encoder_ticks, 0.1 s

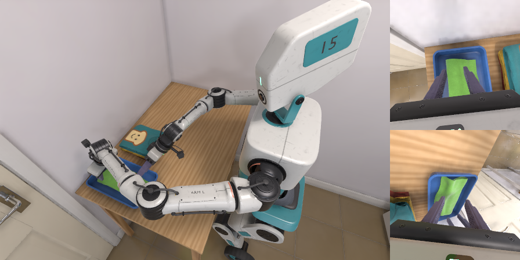R joints 81 -10 -86 70 58 -57 84, 529 255 888, 42 51 -75, -16 86 49, 60. L joints 91 35 -96 54 86 -65 -155, 700 320 863, 37 0 -93, 6 -100 3, 50. Torso joints 298. Base. Camera 105 548 1662, 31 -60 -74, -90 -44 -1
2972,1934,1065,2847,2703,1402,3000,60,3080,2443,957,2665,3029,1303,287,50,298,0,0,2048

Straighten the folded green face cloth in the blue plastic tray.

2972,1934,1065,2847,2703,1402,3000,60,3058,2437,976,2611,3058,1309,246,45,298,0,0,2048
